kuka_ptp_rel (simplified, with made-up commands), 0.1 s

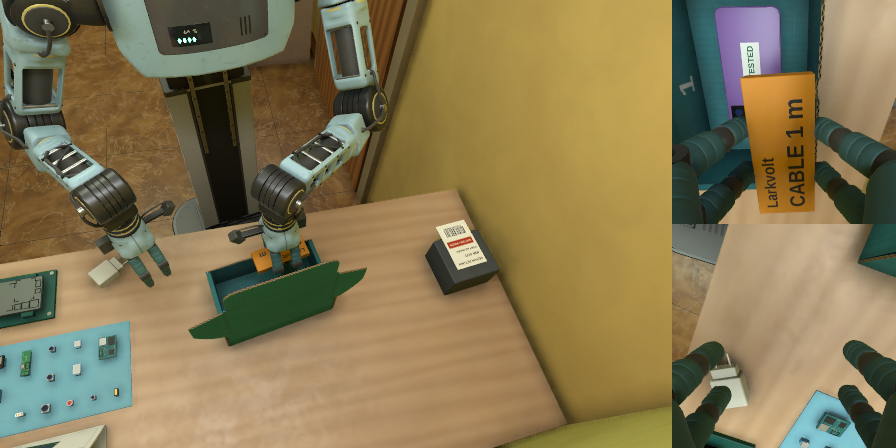R joints -11 26 -9 128 25 -110 7, 327 -243 106, 0 0 -100, 96 29 1, 82, tips 19 -49 131, 19 49 131, -19 49 131, -19 -49 131. L joints 36 7 -54 92 34 -107 54, 420 7 127, 0 1 -100, -100 5 0, 40, tips 19 26 131, 19 -30 131, -19 -27 131, -19 29 131. Torso joints 757. Base. Camera 791 -126 915, -43 29 -86, 40 91 11

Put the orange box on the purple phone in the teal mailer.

R: PTP_REL {A1 -4.13, A2 1.69, A3 4.41, A4 0.76, A5 2.31, A6 2.00, A7 -3.71}
R: GRIP(81.8)
L: PTP_REL {A1 0.44, A2 -1.07, A3 0.02, A4 -1.89, A5 -0.08, A6 0.80, A7 -0.06}
L: GRIP(25.5)
